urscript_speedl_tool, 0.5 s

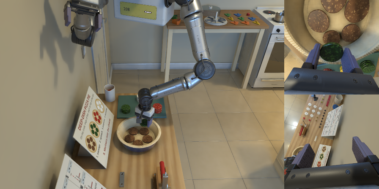R -199 317 828, 4 70 -71, -85 -35 -40, 94. L 23 952 1022, 0 100 0, -88 0 47, 53. Base. Camera 1044, 1 60 80, 100 -1 0

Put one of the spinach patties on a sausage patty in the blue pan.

speedl(in_tool([0.000, 0.000, 0.000, 0.00, 0.00, 0.00]), a=5) # right
rq_move(0) # right
speedl(in_tool([0.001, -0.002, 0.054, 0.00, 0.00, 0.00]), a=5) # left
rq_move(114) # left
set_base([0.000, 0.000, 0.000])
